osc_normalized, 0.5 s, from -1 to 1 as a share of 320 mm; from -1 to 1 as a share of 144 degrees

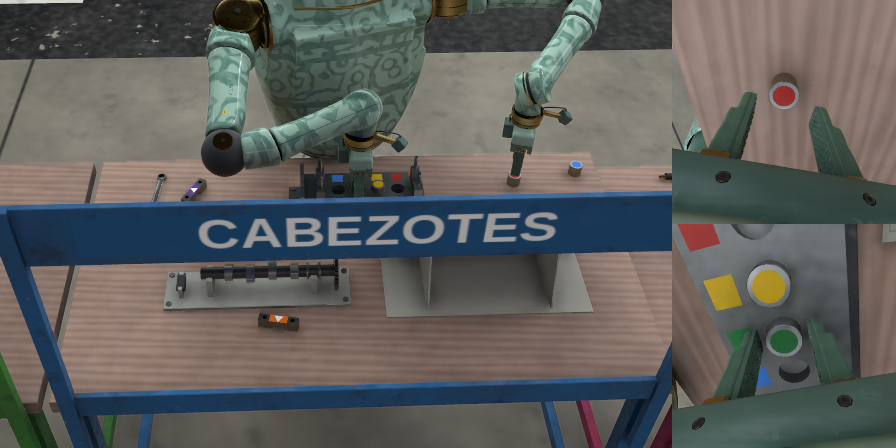R 330 -58 87, -1 0 -100, 96 -28 -1, 41. L 348 323 65, 0 -1 -100, 85 -53 0, 48. Base. Camera 1639 -571 1359, -67 24 -70, 32 95 1

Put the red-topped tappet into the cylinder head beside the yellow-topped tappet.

[0.029, -0.036, 0.168, 0.000, 0.000, 0.000, 0.13, -0.001, 0.004, -0.082, 0.000, 0.000, 0.003, 0.13, 0.000, 0.000, 0.000]
